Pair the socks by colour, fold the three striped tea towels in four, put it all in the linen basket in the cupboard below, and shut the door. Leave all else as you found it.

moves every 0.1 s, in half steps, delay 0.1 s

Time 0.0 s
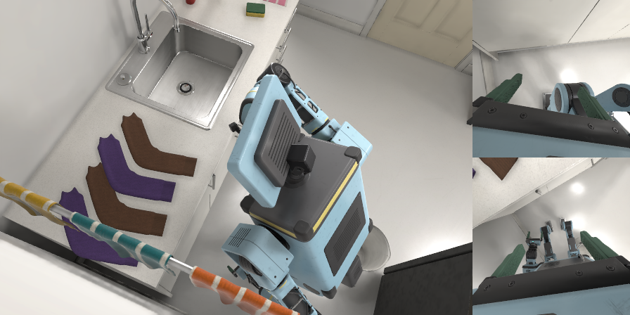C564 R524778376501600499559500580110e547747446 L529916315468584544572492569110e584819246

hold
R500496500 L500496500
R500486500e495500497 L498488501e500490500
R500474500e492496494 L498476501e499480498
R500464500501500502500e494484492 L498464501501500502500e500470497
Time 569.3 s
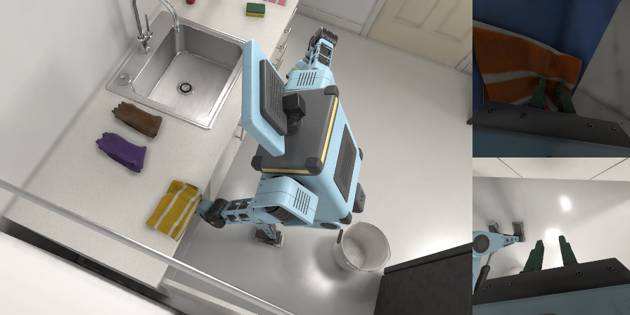C564 R587907506500600500513500599030e617790541 L403901405437568538437427526029e505849347

L530450486501498504509e532526463
L545454479
L556462474500500503503
L551472476501498504500
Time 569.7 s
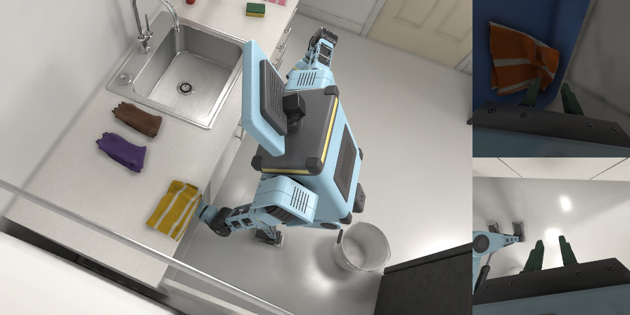C564 R587907506500600500513500599030e617790541 L410890401434566537439425525043e513856338

L538486484
L521494493
hold
hold
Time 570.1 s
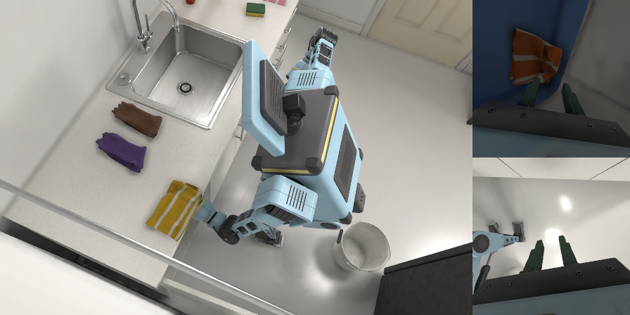C564 R587907506500600500513500599030e617790541 L417887398433564537440424524043e518858335

L496522501497500497488
L493544501496502493475
L491552502496502493500
L491550502496500493484
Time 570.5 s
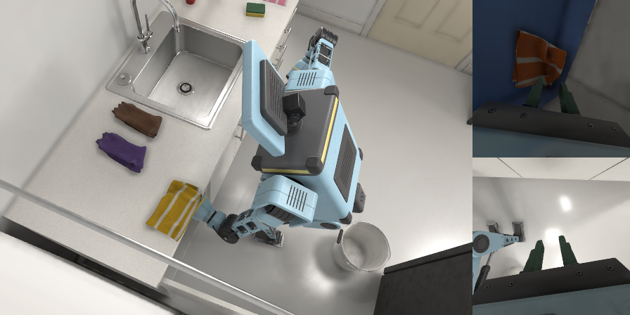C564 R587907506500600500513500599030e617790541 L416893398435567536438426526019e516858337

L493548504496500493500
L493548501496500493500e482488512
L494540502496500493500e484490508
L494528502498500494500e486492509
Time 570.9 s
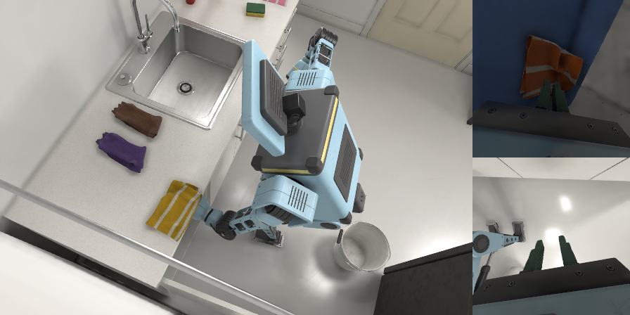C564 R587907506500600500513500599030e617790541 L415903399439572534434430528006e513855340

L497524503499500496500
L496518501497500497500
L497514500
hold
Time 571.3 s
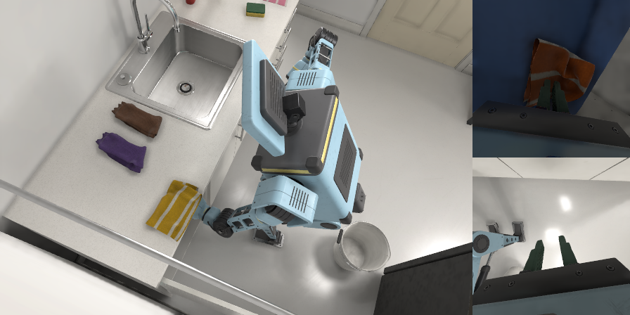C564 R587907506500600500513500599030e617790541 L414908399442574533432433529006e511854342

hold
L499506498
L499512498
L497516497
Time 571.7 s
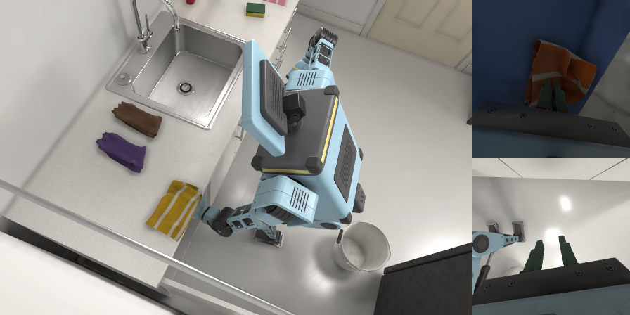C564 R587907506500600500513500599030e617790541 L413908399441574533432433529005e511854343

L497520497
hold
hold
L503512497
L505506496499500496500
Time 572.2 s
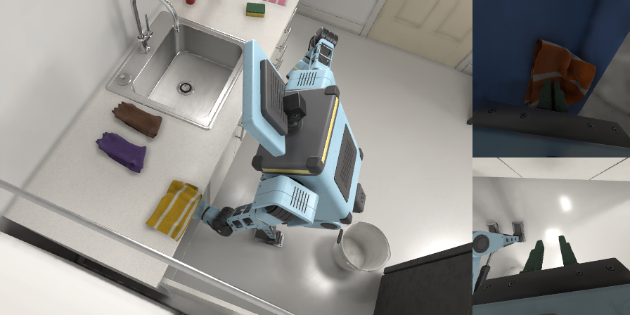C564 R587907506500600500513500599030e617790541 L413908399441573534432432529004e511854343

L511506494498500494500
L516506492496500493500
L521506491497500490500
L525508490495500488500
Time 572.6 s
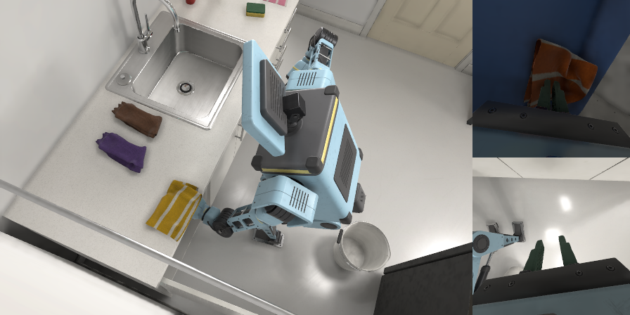C564 R587907506500600500513500599030e617790541 L415908398444576532429436530005e512855341

L530508489494500487500
L532508489496500485500
L531508490496500485500
L531508490493500485500
